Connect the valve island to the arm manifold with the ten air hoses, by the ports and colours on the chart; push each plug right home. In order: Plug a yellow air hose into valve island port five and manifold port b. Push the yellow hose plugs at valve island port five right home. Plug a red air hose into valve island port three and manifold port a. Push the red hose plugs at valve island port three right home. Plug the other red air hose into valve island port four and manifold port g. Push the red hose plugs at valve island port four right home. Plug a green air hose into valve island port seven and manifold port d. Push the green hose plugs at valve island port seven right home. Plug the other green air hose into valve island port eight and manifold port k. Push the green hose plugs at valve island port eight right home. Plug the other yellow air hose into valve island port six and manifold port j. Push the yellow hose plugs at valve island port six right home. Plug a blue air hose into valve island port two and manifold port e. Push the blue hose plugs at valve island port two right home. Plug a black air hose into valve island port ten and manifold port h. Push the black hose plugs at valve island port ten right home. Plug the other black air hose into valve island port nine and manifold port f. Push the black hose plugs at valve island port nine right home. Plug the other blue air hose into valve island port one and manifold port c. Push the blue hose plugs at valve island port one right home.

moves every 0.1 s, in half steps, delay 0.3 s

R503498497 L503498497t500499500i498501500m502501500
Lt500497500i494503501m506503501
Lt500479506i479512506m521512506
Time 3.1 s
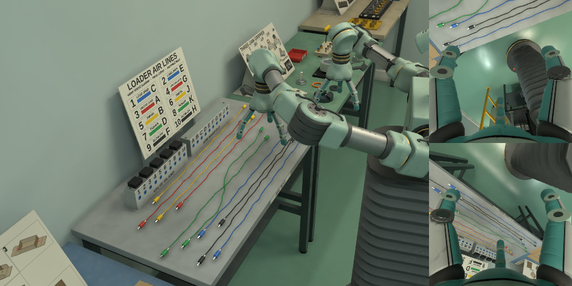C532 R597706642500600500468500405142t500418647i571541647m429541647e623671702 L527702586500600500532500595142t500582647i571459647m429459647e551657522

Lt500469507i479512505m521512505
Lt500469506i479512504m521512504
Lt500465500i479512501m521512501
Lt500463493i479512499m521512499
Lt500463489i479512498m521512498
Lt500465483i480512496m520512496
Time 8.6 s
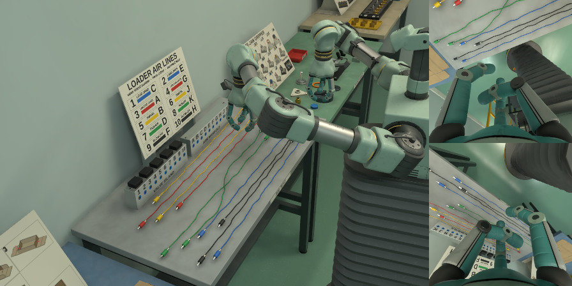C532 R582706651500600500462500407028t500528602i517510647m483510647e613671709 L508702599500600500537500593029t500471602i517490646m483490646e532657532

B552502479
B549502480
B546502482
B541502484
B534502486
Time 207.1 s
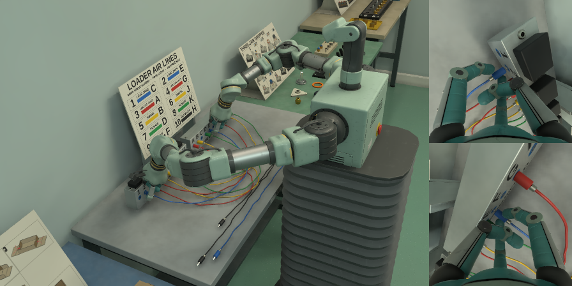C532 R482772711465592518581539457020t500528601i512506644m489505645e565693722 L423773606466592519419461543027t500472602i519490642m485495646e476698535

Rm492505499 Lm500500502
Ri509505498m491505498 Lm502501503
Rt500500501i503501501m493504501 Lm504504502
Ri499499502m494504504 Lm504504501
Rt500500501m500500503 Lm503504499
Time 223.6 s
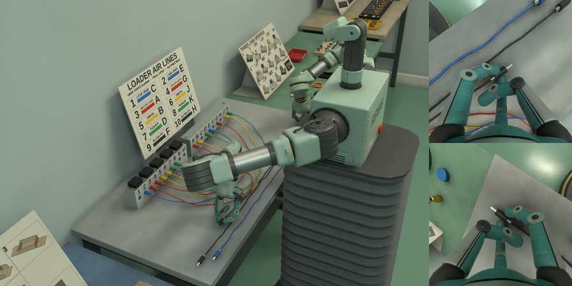C532 R588781740522591536453542422023t500529603i513507645m487507645e634694738 L489781573478590464453457423018t500473600i512497644m489497644e477703534

hold
Rt500499497i486498492m514499492
hold
hold
hold
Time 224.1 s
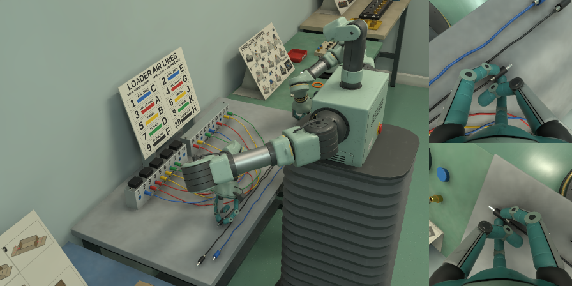C532 R588781740522591536453542422018t500528602i511502643m489502643e634694738 L489781573478590464453457423018t500473600i512497644m489497644e477703534

hold
R501476496 L504478498500502500500
R499452492500496500500 L505452504500504500500
R480412489502484501500 L501412521501514498500
R458382489500472500500 L490382544501526498500
R424374490500456500500e469446503 L476372574501542498500
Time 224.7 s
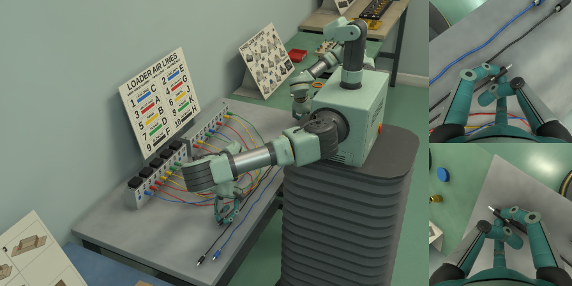C532 R588780740522591536453542422017t500528600i511502643m489503643e635693738 L489780573478590464453457423018t500473600i512497644m489497644e477702534

R397382491500444500500e444440506 L462382598500554500500
R378408489501434498500 L457408620500564500500
R370432485501426498500 L457432630501572498500
R368456478501422498500 L462456636501576498500
R368470475500420500500 L465472639501578498500
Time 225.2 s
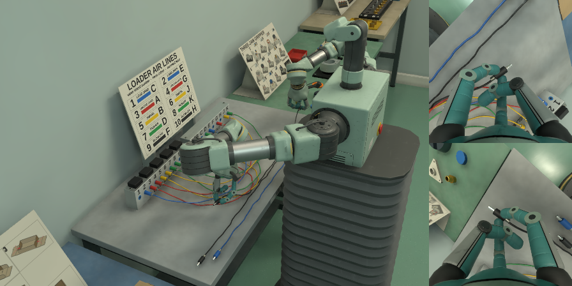C532 R578762739514591539468542415017t500527600i511502643m489502643e633687738 L486762582473591469440458432018t500473600i512497644m489497644e475690539

R369482471499418502500 L471484641501580498500
R370490470499418502500 L471490641503580500500
R369496468499418502500e427492495 L472496642503580500500
R367502470500418500500e425494494 L472504642503580500500
R365510470500420500500e418502490 L471514644501578498500
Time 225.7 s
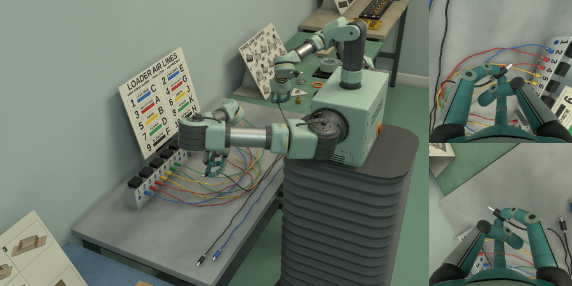C532 R551753735493591541518542411017t500528600i511502643m489503643e616680739 L478753611462591487413460472018t500473600i512497644m489497644e474680558

R362522470500422500500e416510489 L467524646501576498500
R361542472499428502500 L464546646501570498500
R362562476499434502500 L461566641501562498500
R378576486499448502500 L460582619503550500500
R397582497500462503500 L459586595503536500500
